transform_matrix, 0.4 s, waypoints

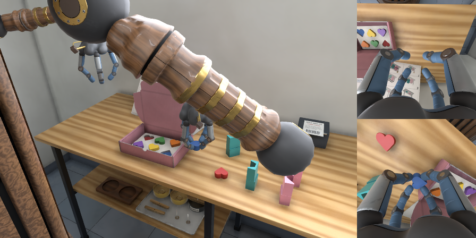R 498 -234 886, 2 4 -100, 28 96 4, 35, tips 0 -27 179, 29 0 178, 0 28 179, -26 0 178. L 513 233 1083, -1 0 -100, -72 69 1, 53, tips 0 36 179, 36 0 179, 0 -36 178, -37 0 179. Base. Camera -242 -589 1425, 76 44 -47, 48 -87 -4
right matrix: -0.961 0.278 0.017 0.498 0.278 0.960 0.036 -0.234 -0.006 0.039 -0.999 0.886; gripper: 0.035; thumb: 0.000 -0.027 0.179; index: 0.029 0.000 0.178; middle: 0.000 0.028 0.179; ring: -0.026 0.000 0.178
left matrix: -0.693 -0.721 -0.006 0.513 -0.721 0.693 0.002 0.233 0.003 0.006 -1.000 1.083; gripper: 0.053; thumb: 0.000 0.036 0.179; index: 0.036 0.000 0.179; middle: 0.000 -0.036 0.178; ring: -0.037 0.000 0.179
base: 0.000 0.000 0.000

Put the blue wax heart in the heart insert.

right matrix: -0.703 0.709 -0.050 0.485 0.710 0.704 -0.007 -0.214 0.030 -0.041 -0.999 0.904; gripper: 0.020; thumb: 0.000 -0.018 0.174; index: 0.015 0.000 0.171; middle: 0.000 0.014 0.172; ring: -0.014 0.002 0.172
left matrix: -0.693 -0.721 -0.006 0.513 -0.721 0.693 0.001 0.233 0.004 0.005 -1.000 1.084; gripper: 0.054; index: 0.036 0.000 0.178; middle: 0.000 -0.036 0.179
